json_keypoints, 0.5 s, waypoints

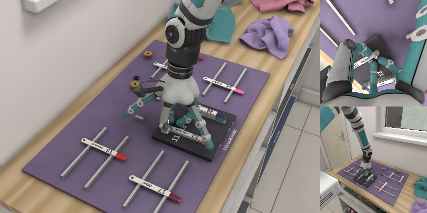R 544 47 32, 1 20 -98, -7 -98 -20, 23, tips 0 -20 133, 112 -36 129, 11 15 133, -12 16 133, -112 -37 129. Base. Camera 301 686 713, 30 -68 -67, -92 -40 1
{"arm": {"points": [543.0, 22.9, 149.6, 546.0, 67.5, 36.2, 542.9, 25.5, 27.8], "thumb": [0.0, -19.5, 132.9], "index": [111.9, -36.5, 129.2], "middle": [11.4, 15.5, 133.2], "ring": [-11.6, 16.1, 133.0], "little": [-112.4, -36.7, 129.2]}, "base": [0.0, 0.0, 0.000]}

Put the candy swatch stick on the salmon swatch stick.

{"arm": {"points": [539.9, -17.6, 191.2, 543.1, 27.1, 77.8, 539.9, -15.0, 69.3], "thumb": [0.0, -18.9, 133.0], "index": [113.5, -36.7, 128.8], "middle": [11.2, 15.0, 133.2], "ring": [-11.4, 15.5, 132.4], "little": [-112.7, -36.6, 129.3]}, "base": [-0.2, -0.3, 0.000]}
